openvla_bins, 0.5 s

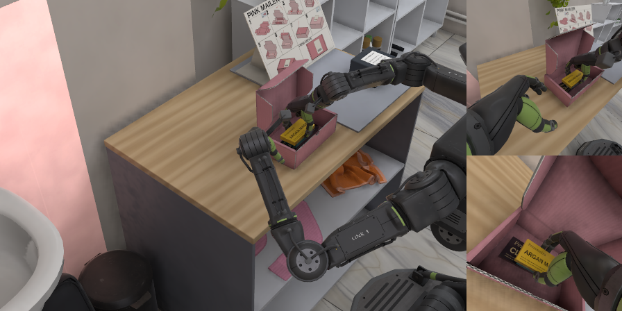R 197 -80 1797, 1 75 66, -78 -41 48, 50, tips 15 13 124, 24 78 125, 6 78 125, -10 43 56, -22 42 51. L 105 -12 1593, 50 42 76, 51 56 -65, 69, tips 15 -4 124, 24 -89 125, 6 -89 125, -10 -40 66, -22 -39 60. Base. Camera 1175, -1 -75 -66

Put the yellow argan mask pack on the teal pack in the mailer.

128 128 128 128 128 128 152 127 113 130 129 137 129 128 136 130 128 128 128 128 128 128 128 128 128 128 128 128 185 128 128 128 128 128 128 128 128 128 128 128 128 128 128 128 128 128 128
